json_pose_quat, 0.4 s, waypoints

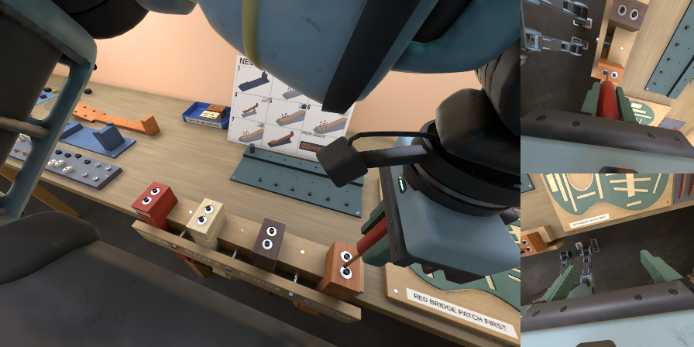R 291 -365 302, 0 0 -100, 0 -100 0, 110. L 322 -72 218, 0 1 -100, 100 4 0, 26. Base. Head 20 48. Camera 189 27 447, 63 23 -74, 34 -94 0
{"right": {"position": [0.291, -0.365, 0.302], "rotation": [0.000, 1.000, 0.000, 0.001], "gripper": 0.110}, "left": {"position": [0.322, -0.072, 0.218], "rotation": [0.003, -0.691, -0.723, -0.005], "gripper": 0.026}, "base": [0.000, 0.000, 0.000], "head": [0.350, 0.839]}

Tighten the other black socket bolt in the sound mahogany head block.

{"left": {"position": [0.324, -0.071, 0.218], "rotation": [0.004, -0.345, -0.939, -0.003], "gripper": 0.000}, "head": [0.349, 0.839]}
